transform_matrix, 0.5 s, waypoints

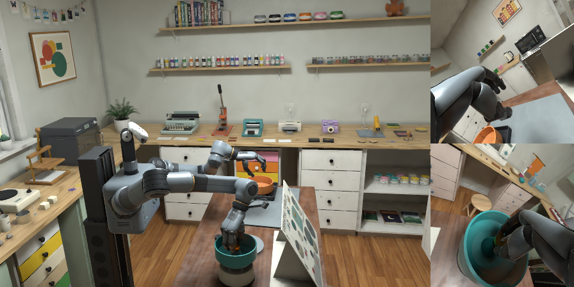R 548 -289 138, 0 1 -100, -55 -83 -1, 22, tips 16 27 124, 25 67 125, 6 63 124, -14 43 57. L 618 185 245, 44 9 -89, -87 -20 -45, 44, tips 16 -17 123, 26 -77 125, 6 -77 125, -15 -77 121. Base. Camera 688 -1488 943, -15 94 -31, 99 14 -5
right matrix: 0.835 -0.550 0.002 0.548 -0.550 -0.835 0.008 -0.289 -0.003 -0.008 -1.000 0.138; gripper: 0.022; thumb: 0.016 0.027 0.124; index: 0.025 0.067 0.125; middle: 0.006 0.063 0.124; ring: -0.014 0.043 0.057
left matrix: 0.221 -0.871 0.439 0.618 -0.975 -0.200 0.095 0.185 0.005 -0.449 -0.894 0.245; gripper: 0.044; thumb: 0.016 -0.017 0.123; index: 0.026 -0.077 0.125; middle: 0.006 -0.077 0.125; ring: -0.015 -0.077 0.121
base: 0.000 0.000 0.000

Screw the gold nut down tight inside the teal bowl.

right matrix: 0.999 -0.052 -0.001 0.551 -0.052 -0.999 0.009 -0.292 -0.002 -0.009 -1.000 0.138; gripper: 0.030; thumb: 0.016 0.022 0.124; index: 0.025 0.070 0.125; middle: 0.006 0.068 0.125; ring: -0.013 0.043 0.057
left matrix: 0.221 -0.871 0.438 0.618 -0.975 -0.200 0.096 0.184 0.004 -0.448 -0.894 0.244; index: 0.027 -0.077 0.125
base: 0.000 0.000 -0.001
